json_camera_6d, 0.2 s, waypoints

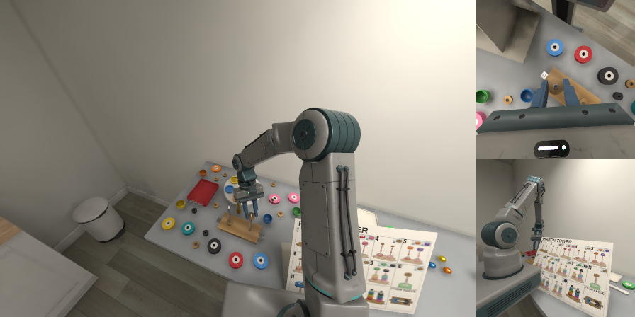R 54 226 710, 14 96 24, -95 20 -23, 27. Base. Camera 780, 0 -76 -65
{"arm": {"position": [0.054, 0.226, 0.710], "rotation": [0.268, 0.196, -0.943, -0.953, 0.197, -0.230], "gripper": 0.027}, "base": [0.000, 0.000, 0.000]}

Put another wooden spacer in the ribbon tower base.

{"arm": {"position": [0.054, 0.233, 0.715], "rotation": [0.270, 0.199, -0.942, -0.953, 0.195, -0.231], "gripper": 0.000}, "base": [0.000, 0.000, 0.000]}
